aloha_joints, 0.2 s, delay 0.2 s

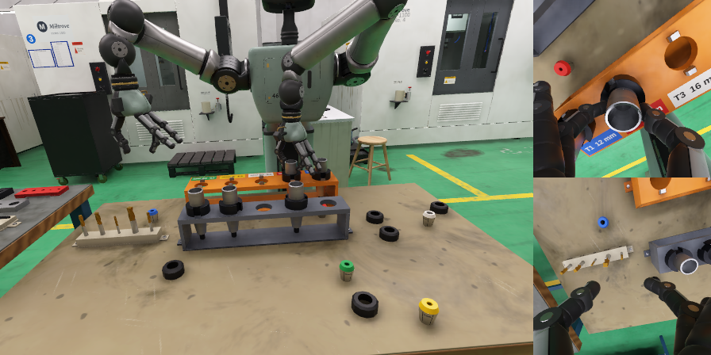R joints 150 58 -146 103 -82 27 39, 478 -439 268, 1 1 -100, 12 99 1, 54, tips 0 -37 144, 23 102 129, 0 35 146, -23 101 131. L joints 122 2 -112 127 -55 13 -95, 324 -25 144, 0 -1 -100, -62 -78 1, 32, tips 0 27 145, 23 -89 140, 0 -23 146, -23 -89 140. Torso joints 673. Base. Camera 1208 -100 450, -93 -1 -36, 1 100 -5
[2.122, 0.042, -1.949, 2.220, -0.960, 0.233, -1.664, 0.26, 0.000, 0.027, 0.145, 0.023, -0.089, 0.140, 0.000, -0.023, 0.146, -0.023, -0.089, 0.140, 2.615, 1.004, -2.546, 1.792, -1.436, 0.468, 0.680, 0.43, 0.000, -0.037, 0.144, 0.023, 0.102, 0.129, 0.000, 0.035, 0.146, -0.023, 0.101, 0.131, 0.673, 0.000, 0.000, 0.000]

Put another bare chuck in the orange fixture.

[2.118, 0.044, -1.955, 2.214, -0.959, 0.231, -1.673, 0.28, 0.000, 0.028, 0.145, 0.023, -0.089, 0.140, 0.000, -0.025, 0.146, -0.023, -0.089, 0.140, 2.613, 1.003, -2.546, 1.790, -1.435, 0.468, 0.679, 0.43, 0.000, -0.037, 0.144, 0.023, 0.102, 0.129, 0.000, 0.036, 0.146, -0.023, 0.103, 0.129, 0.673, 0.000, 0.000, 0.000]
